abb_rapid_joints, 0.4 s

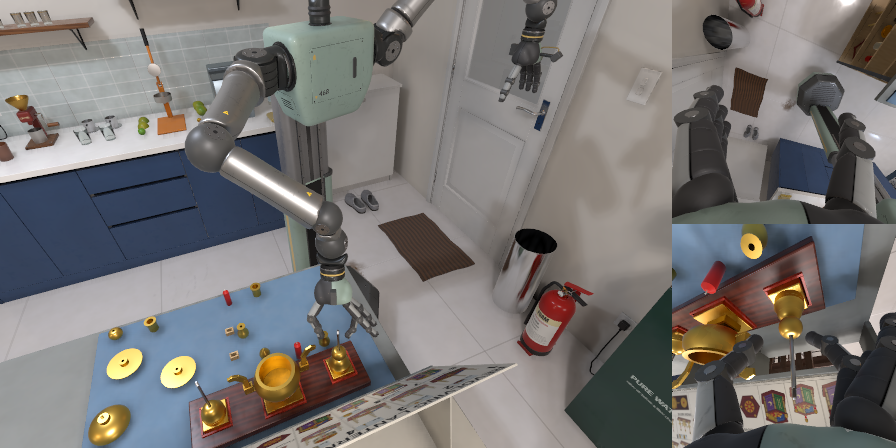R joints 81 49 -113 91 -54 -33 75, 593 -381 150, 36 -27 -89, 58 81 -2, 49, tips 0 -34 145, 23 101 130, 0 33 146, -23 98 133. L joints -12 137 5 104 -65 41 -149, 455 472 517, 0 0 -100, 0 -100 0, 126, tips 0 76 145, 23 -74 147, 0 -74 147, -23 -74 147. Torso joints 918. Base. Camera 1012 -666 906, -63 46 -63, 61 79 -3
T_ROB_R: MoveAbsJ [80.9,48.9,-113.5,90.9,-53.8,-32.7,74.6], vmax, fine, tool0;
T_ROB_R: g_MoveTo 49.2;
T_ROB_R: Set_thumb [0.0,-34.0,144.5];
T_ROB_R: Set_index [23.0,100.6,130.4];
T_ROB_R: Set_middle [0.0,32.9,146.2];
T_ROB_R: Set_ring [-23.0,98.0,133.2];
T_ROB_L: MoveAbsJ [-12.0,136.9,5.4,103.8,-65.5,41.3,-149.4], vmax, fine, tool0;
T_ROB_L: g_MoveTo 126.1;
T_ROB_L: Set_thumb [0.0,75.7,144.9];
T_ROB_L: Set_index [23.0,-74.1,146.5];
T_ROB_L: Set_middle [0.0,-74.1,146.5];
T_ROB_L: Set_ring [-23.0,-74.1,146.5];
Set_torso [918.0];
Set_base [0.0,0.0,0.0];

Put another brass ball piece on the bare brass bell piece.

T_ROB_R: MoveAbsJ [84.9,59.4,-120.3,100.5,-40.3,-30.6,51.4], vmax, fine, tool0;
T_ROB_R: g_MoveTo 49.6;
T_ROB_R: Set_thumb [0.0,-34.2,144.6];
T_ROB_R: Set_index [23.0,101.8,129.4];
T_ROB_R: Set_middle [0.0,33.5,146.5];
T_ROB_R: Set_ring [-23.0,102.5,128.6];
T_ROB_L: MoveAbsJ [-12.0,137.1,5.4,103.6,-65.6,41.5,-149.5], vmax, fine, tool0;
Set_torso [916.0];
Set_base [0.0,0.1,0.0];
